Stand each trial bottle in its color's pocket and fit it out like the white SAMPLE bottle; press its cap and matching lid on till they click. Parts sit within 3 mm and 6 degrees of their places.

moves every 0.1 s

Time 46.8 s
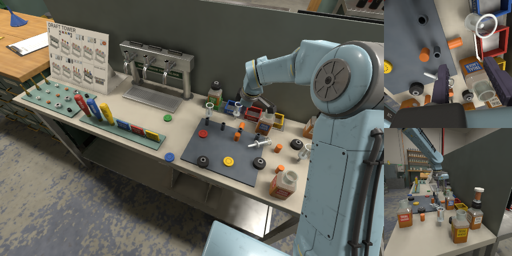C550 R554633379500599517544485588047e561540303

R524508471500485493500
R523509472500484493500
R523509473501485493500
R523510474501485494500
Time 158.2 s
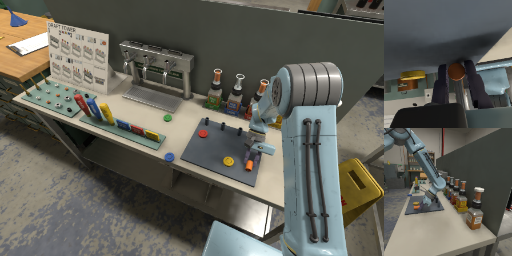C550 R555661338474576441591500460022e555557320

R501492500
R500483501501500499500
R500477506506500497500
R499476512510500496500
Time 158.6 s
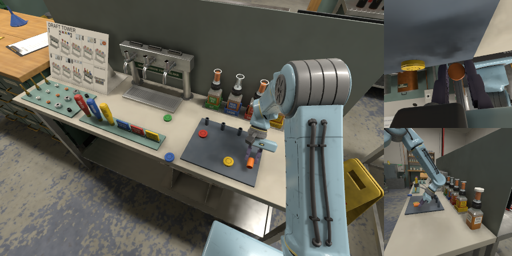C550 R555655339475579444592500460022e554553316

R498473519514500494500
R498472524516500493500
R498471527517500493500
R499471529518500493500e487482479
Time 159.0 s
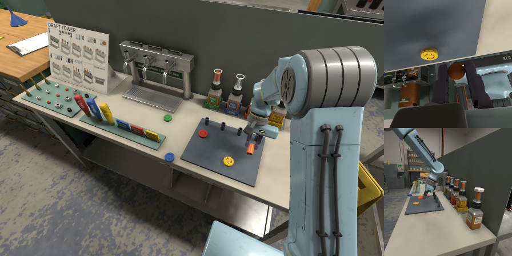C550 R554643349484591463592500460022e550543306

R498472529518500493500
R497473529517501493500
R499473531517501492500
R499473531517501492500
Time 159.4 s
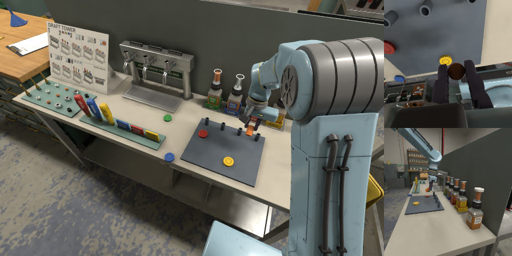C550 R554633360493599485591501459022e545538299

R497474532517500493500
R498474533517500493500
R498475532517500493500
R498475533518501492500
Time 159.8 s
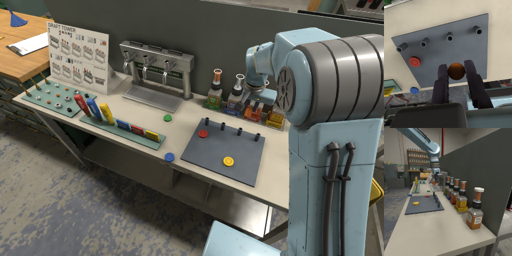C550 R553621374504599510591501459022e542535295

R498476534518501492500
R498476535517500493500
R498478536517500493500
R498480537517501492500
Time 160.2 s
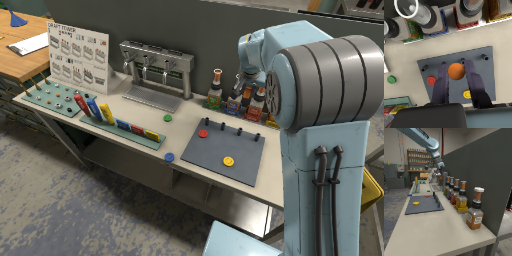C550 R552609391516591538591501459022e537536294

R498483538517501492500
R498485539518501493500
R498491539517500493500
R498497537516500493500
